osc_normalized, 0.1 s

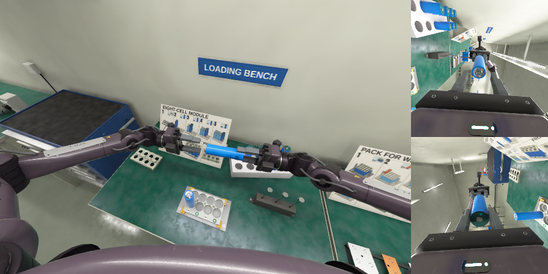R 426 -104 321, 17 99 0, 0 0 -100, 39. L 455 51 322, -17 -99 0, 0 0 100, 52. Base. Camera 134 4 739, 66 3 -75, 5 -100 0

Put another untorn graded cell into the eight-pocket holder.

[0.000, 0.000, 0.000, 0.000, 0.000, 0.000, 0.46, -0.018, -0.080, -0.005, 0.000, 0.000, 0.000, 0.05, 0.000, 0.000, 0.000]
